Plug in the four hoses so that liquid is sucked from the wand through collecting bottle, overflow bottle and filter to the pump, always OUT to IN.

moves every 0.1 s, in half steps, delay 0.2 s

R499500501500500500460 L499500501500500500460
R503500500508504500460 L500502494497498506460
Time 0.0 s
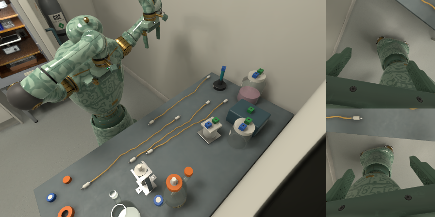C547 R434620400500600500448500414110e385583350 L480611485500600500448500414110e483587550

R510500498523510502460 L501508484492494514460
R520502494538518503472 L505514472485488525500
R526504489551526504500 L508516461480482533500
R532504486558530505500 L510518454477478539500
R535502483561534505500 L510518452475476542500
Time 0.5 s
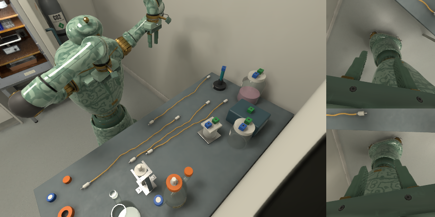C547 R436620399499599515442512419052e384588347 L481613482490599494453490413052e485590550

R538500483562536503500 L512518449475474545500
R542498481562536503500 L512516446475472545500
R546498477561538505500 L512514443475472545500
R550496476560540506500 L515512443476470546500
R551494474560542506500e474556487 L516512441475468548500e510542507
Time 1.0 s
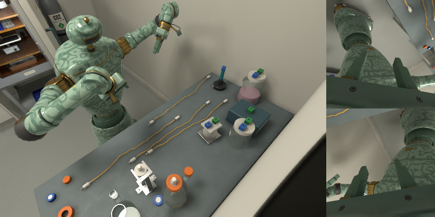C547 R447620394510573568420546462052e380608337 L484618468456583465487456411052e492604549

R556492472560542506500e474552490 L518510440475468548500e505540510
R558492470558544508500 L520508437476466549500
R561494467557544509500 L523508434476464549500
R564494464554546509500 L524506433479464549500
R564492464553546511500 L523506434479464549500
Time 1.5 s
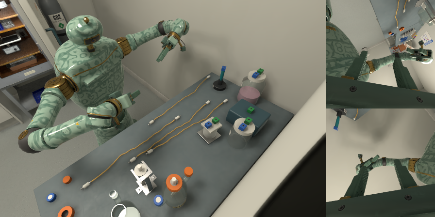C547 R462619387537532587413545521052e374623334 L489621451442549435535443425052e495615550

R564494461554548512500 L527506432481460550500
R564496458554548515500 L530506432483458550500
R561496455553548516500 L530506432486458550500
R559498454550548517500e493512502 L530506432488458549500
R552500453550548517500 L533506435488458549500
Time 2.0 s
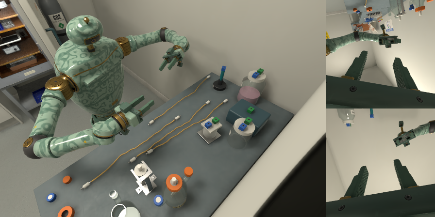C547 R479617376570498571429511570052e371634334 L497623434456513411579460454052e496626549

R544502453549546515500 L532508439490458548500
R534502452549544515500 L530510444495458547500
R524504454546542515500 L528508447496458545500
R511504453543542515500 L527508451499460545500
R501506452540542516500 L525508455500460544500
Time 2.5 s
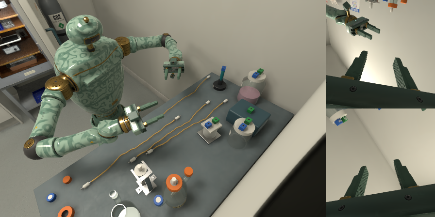C547 R492618362594487533465466587052e369636334 L506626417491494401600498491052e498634543

R490508449539540517500 L523508458502460542500e515500451
R480512448539540520500 L521510462504460542500e515500446
R470514445540540521500 L520512464507462545500
R460518446539540523500 L517512467509462544500
R448522444539542525500 L514514470513460545500
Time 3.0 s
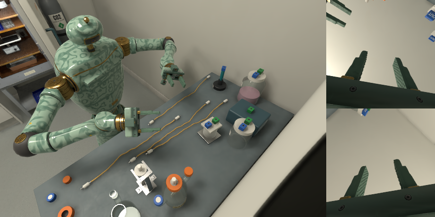C547 R490622349600498493503432573052e366628333 L514629407529499404589537527052e501635532

R437524441541544530500 L513514474516460548500
R424524441541544532500 L510514477520460549500
R414526445541546532500 L506516481523460549500
R405528447541546532500 L502516486524460550500
R400526448541546532500 L498518490526460551500
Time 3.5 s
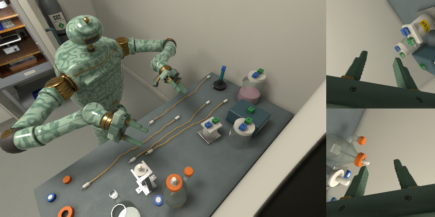C547 R474628334587530461544418536052e358621333 L519634400556529422551562560052e504630514

R396524450541546532500 L493516496529460551500
R391524453538546533500 L487516502529460551500
R389522457537546531500 L482514505529462551500
R392520460536544528500 L480512506529464551500
R405516467533538526500 L479508508524468544500
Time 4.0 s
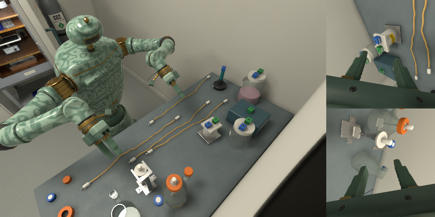C547 R447635321554567449571431483052e350617335 L518638399556570456496556583052e501617493

R423512477526530522500 L479506508518474536500
R450506486516518515500 L486502506512482522500
R479500494 L493500504506492511500
R496498499501502501500
R500498500500502500500
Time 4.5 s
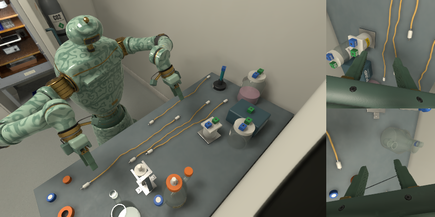C547 R427639315527586456573452451052e344616336 L514640400538591481461535585052e494608481

hold
hold
R494506500500502503500 L500514503501500499500
R484520499497508509500 L500538506503498497500
R472544498496514519500 L500560511508496497500
